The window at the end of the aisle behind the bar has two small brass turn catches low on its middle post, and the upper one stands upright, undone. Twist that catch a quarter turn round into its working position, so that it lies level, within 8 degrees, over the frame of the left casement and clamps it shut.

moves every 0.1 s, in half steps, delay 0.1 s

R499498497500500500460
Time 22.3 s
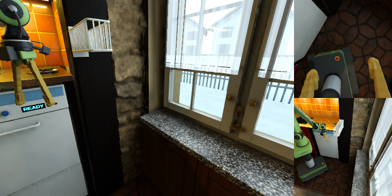C519 R411539353500600500599500488096e354381268

R511498492501502498460
R530502481505504496460
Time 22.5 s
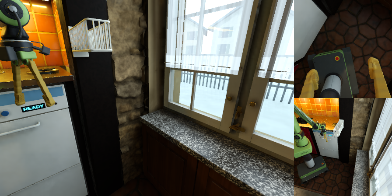C519 R411539353501600500599499488094e354381268

R550504472508506493460
R570506464510508489460
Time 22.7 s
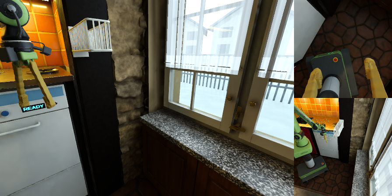C519 R415540351502600502599498486078e354381268

R585508461512510486466
R595510459513512484500
